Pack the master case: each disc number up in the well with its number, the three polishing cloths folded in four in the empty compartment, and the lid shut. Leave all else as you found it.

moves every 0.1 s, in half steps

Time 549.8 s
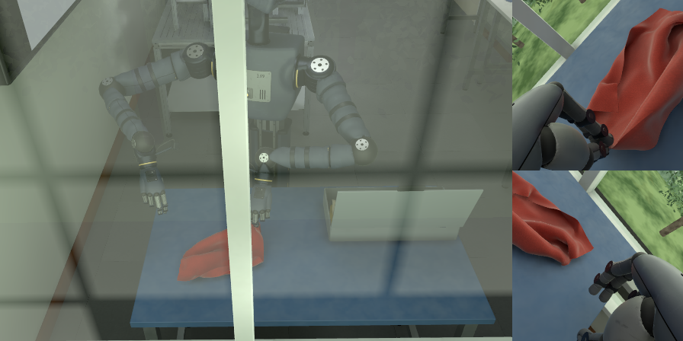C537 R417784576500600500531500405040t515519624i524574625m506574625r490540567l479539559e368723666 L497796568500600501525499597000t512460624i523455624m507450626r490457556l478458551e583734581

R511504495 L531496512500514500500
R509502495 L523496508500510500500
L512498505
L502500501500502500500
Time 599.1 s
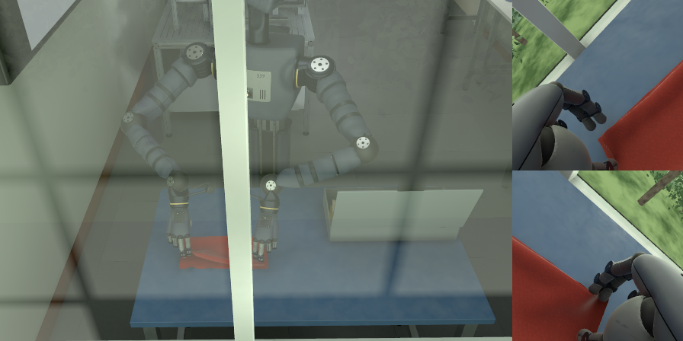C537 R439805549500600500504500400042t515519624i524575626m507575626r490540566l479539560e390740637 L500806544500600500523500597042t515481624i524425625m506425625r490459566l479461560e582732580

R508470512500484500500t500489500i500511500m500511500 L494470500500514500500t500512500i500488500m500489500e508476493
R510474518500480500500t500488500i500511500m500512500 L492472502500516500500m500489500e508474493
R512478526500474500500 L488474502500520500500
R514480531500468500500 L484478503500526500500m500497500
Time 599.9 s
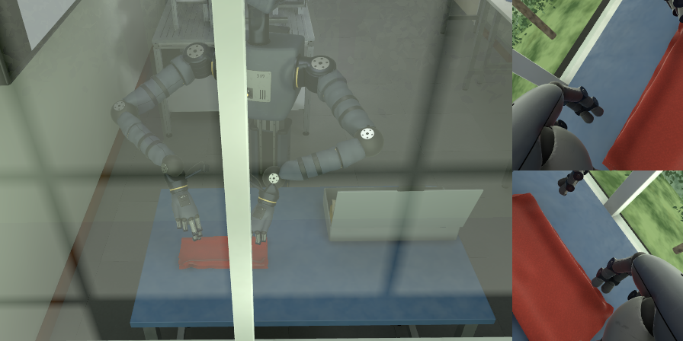C537 R445795560500600500544500410066t515506624i524587626m507587626r490540566l479539560e381732641 L494796544500600499554500584066t515493624i524413625m506413625r490459566l479461560e584724578

R517484535499466498500 L480482502502532501500
R517486535502466499500 L480482504501530502500
R512488528500472500500 L485486505500524500500
R508492520500480500500 L488490502500518500500
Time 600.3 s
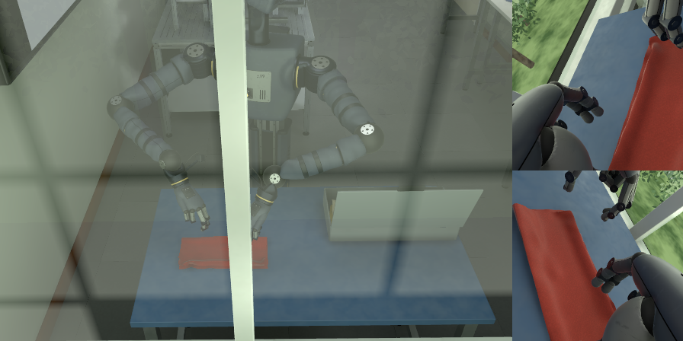C537 R448792567500600499564499423066t515506624i524587626m507587626r490540566l479539560e379728643 L490792545500600500571500570066t515493624i524413625m506413625r490459566l479461560e584720577

R505494509
hold
hold
hold
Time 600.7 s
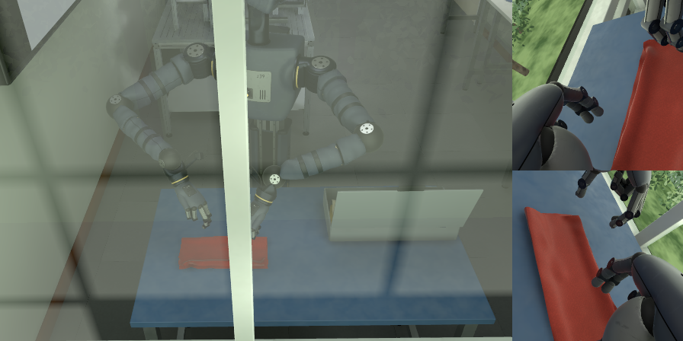C537 R449792568500600500567500426066t515506624i524587626m507587626r490540566l479539560e378727643 L489792545500600500574500567066t515493624i524413625m506413625r490459566l479461560e583719577

R504502501500492500500 L496502499500506500500
R508506500500484500500 L487506500500514500500
R513510496500476500500 L480510496500524500500
R518512497500470500500 L475512493502528499500
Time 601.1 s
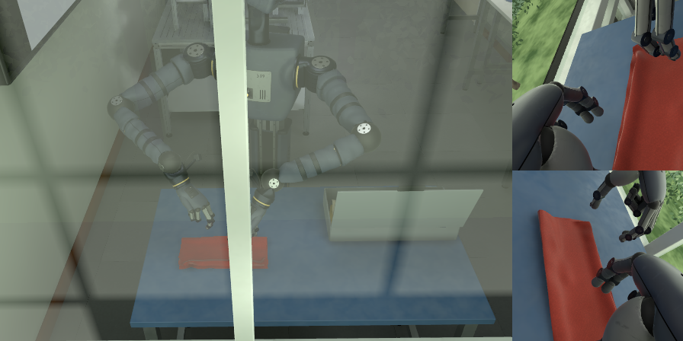C537 R451793568500600500576500436066t515506624i524587626m507588626r490540566l479539560e380728641 L486793544500600500582500557066t515493624i524413625m506413625r490459566l479461560e581719576

R520512496500468500500 L473514494502530499500e467486487
R522512497500468500500 L471512494500532500500e465486488
R520512498500468500500 L473512494498532501500e468494491
R520512498500466500500 L475512493498530501500e469502493
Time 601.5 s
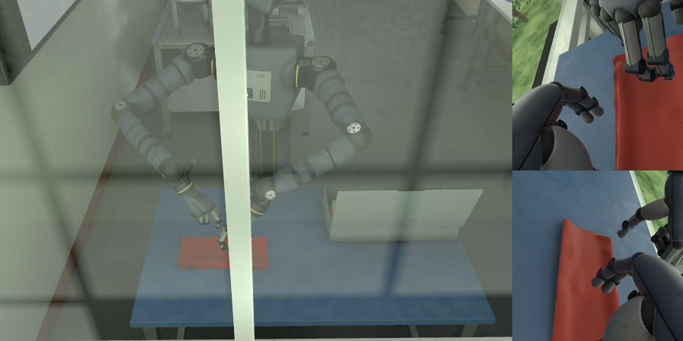C537 R455796567500600500590500456066t515506624i524587626m507588626r490540566l479539560e384729637 L480796543500600500593500537066t515493624i524413625m506413625r490459566l479461560e574716573

R522512496500466500500 L474514495500530500500e469508495
R522514496500468500500 L474518495500528500500
R522518497500472500500 L472522498500526500500
R525524499500474500500 L473526500500524500500
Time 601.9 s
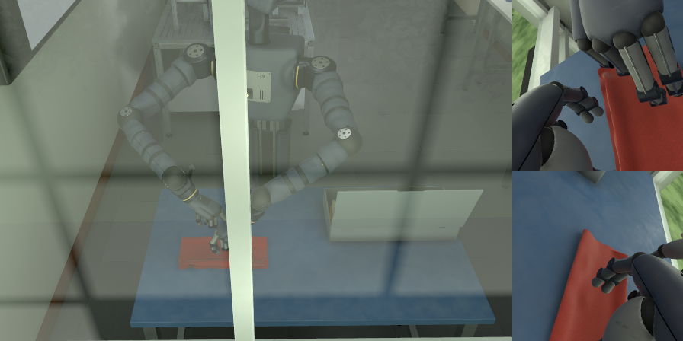C537 R460799567500600500597500478066t515506624i524587626m507588626r490540566l479539560e389733632 L474800542501600500598499517066t515493624i524413625m506413625r490459566l479461560e567720572

R527528498501476502500 L473530502500522500500
R529530498501480502500 L475532501500522500500
R527532498501482502500 L478532503499520498500
R525532499501484502500 L482528501499516498500
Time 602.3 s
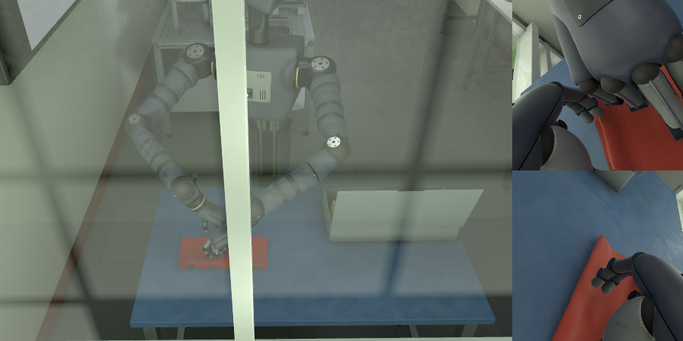C537 R466806566499600500600501493066t515506624i524587626m507588626r490540566l479539560e397737627 L469807542501600500600499502066t515493624i524413625m506413625r490459566l479461560e559728574

R518528499500488500500e527512486 L486524502500510500500
R513526500500492500500e520508490 L492522500500506500500
R506522500498496501500 L498520501
R502520501 L500518500
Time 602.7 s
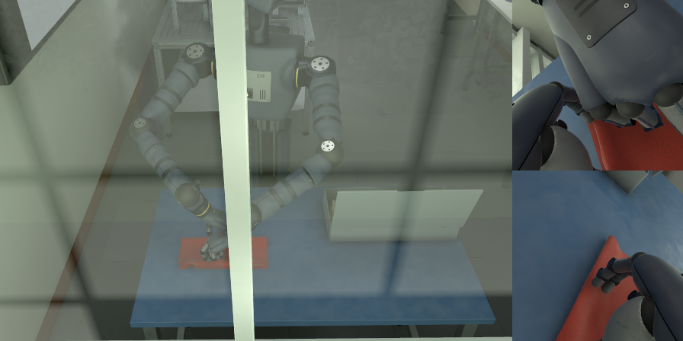C537 R468811566499600500600501498066t515506624i524587626m507588626r490540566l479539560e401739625 L468812542502600500600498498066t515493624i524413625m506413625r490459566l479461560e555733575

R500518500 L500518500
R500516500 L500516500
R500512500 L500510500
R500510500 L500508500
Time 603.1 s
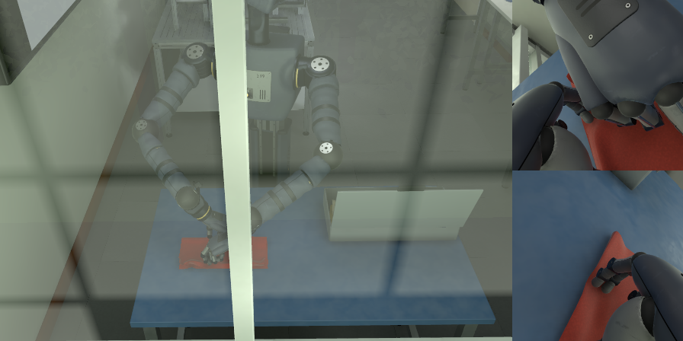C537 R468815566499600500600501498066t515506624i524587626m507587626r490540566l479539560e402741625 L468815542502600500600498498066t515493624i524413625m506413625r490459566l479461560e554735576

R500508500 L500506500
Rm499500500 L500506500
L500506500
hold
Ri500501500
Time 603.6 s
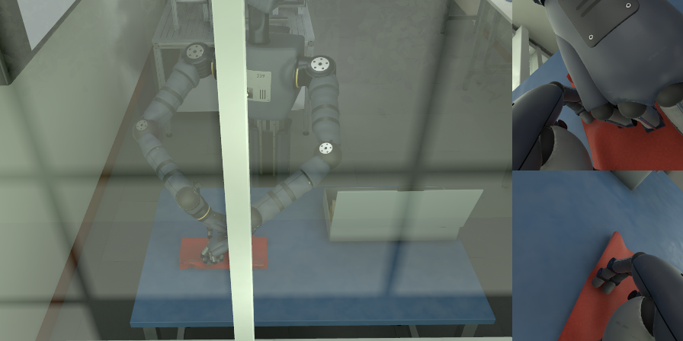C537 R468815566499600499600501498066t515506624i524587626m506587625r490540566l479539560e403742625 L468815542501600500600499498065t515493624i524413625m506414625r490459566l479461560e553735576

Rm500501500 Lm500498501
Rt500505500i500497500m500496500 Lt500495500i500505501m500504501
Rt500506500i500496500m500495500 Li500506500m500505500
Ri500496500 Lt500495500
Rt500505500i500495500m500495500 Lt500495500i500505500m500505500
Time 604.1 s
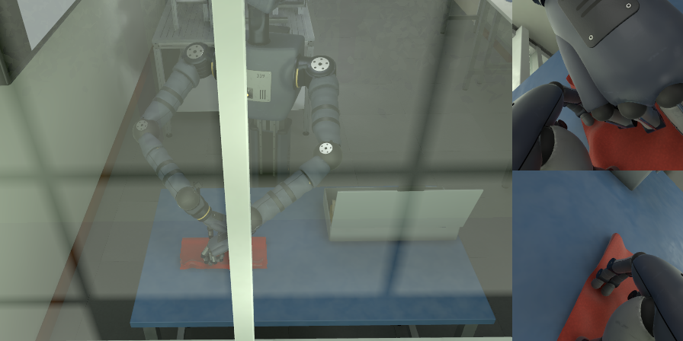C537 R469815566499600499600501498057t515511624i524584625m506583625r490540566l479539560e403742625 L468815542501600500600499498056t515489624i524419625m506418625r490459566l479461560e553735576

R498506501t500504500i500495500m500495500 Li500505500m500505500
Rt500504500i500495500m500495500 Lt500496500i500505500
Rt500504500i500495500m500495500 Lt500496500i500505500m500504501
Rt500504500i500495500m500496500 Lt500496500i500505500m500504501
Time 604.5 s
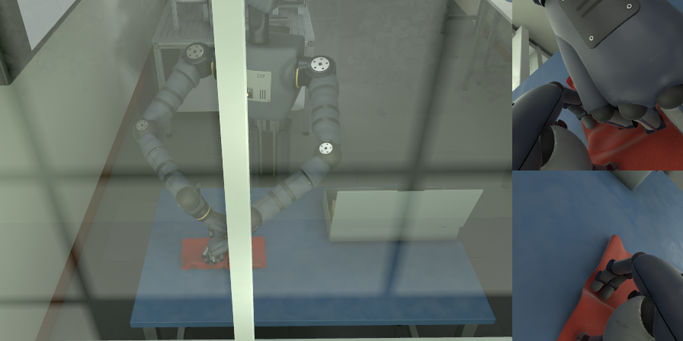C537 R469815566500600499600500498049t515515624i523580625m506578625r490540566l479539560e403742625 L468815542501600500600499498047t515484624i524423625m506422625r490459566l479461560e553735576

Rt500504500i500495500m500495500 Lt500496500i500505500m500504500
Rt500504500i500495500m500496500 Lt500496500i500505500m500505500
Ri500495500m500496500 Lt500496500i500505500m500505500
Rt500504500i500495500m500496500 Lt500496500i500505500
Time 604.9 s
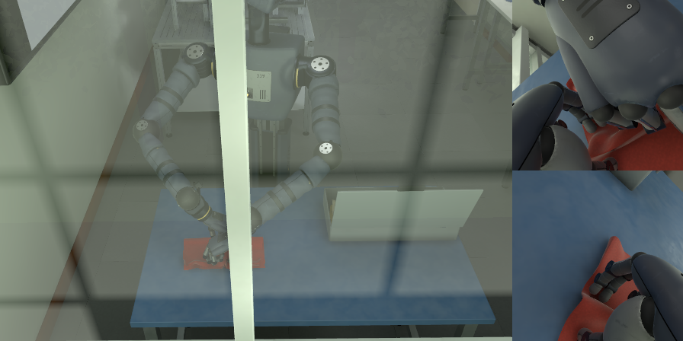C537 R469815566500600499600500498039t515520624i523575625m506573625r490540566l479539560e403742625 L468815542501600500600499498035t515479624i524430625m506429625r490459566l479461560e553735576

Ri500495500m500496500 Lt500496500i500505500m500504500
Rt500504500i500495500m500496500 Lt500496500i500505500m500504500
Rt500504500i500495500m500496500 Lt500495500i500505500m500504500
Rt500504500i500495500m500496500 Lt500495500i500505500m500504501
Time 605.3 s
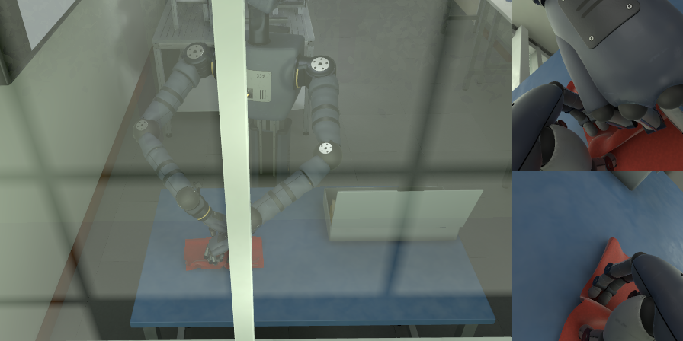C537 R469815566499600499600501498029t515524624i524569625m506568625r490540566l479539560e403742625 L468815542501600500600499498025t515475625i524435625m506434625r490459566l479461560e553735576

Rt500504500i500495500m500496500 Lt500495500i500505500m500504501
Rt500504500i500496500m500496500 Lt500495500i500505500m500504500
Rt500504500i500496500m500496500 Lt500495500i500505500m500505500
Rt500504500i500496500m500496500 Lt500495500i500505500m500505500
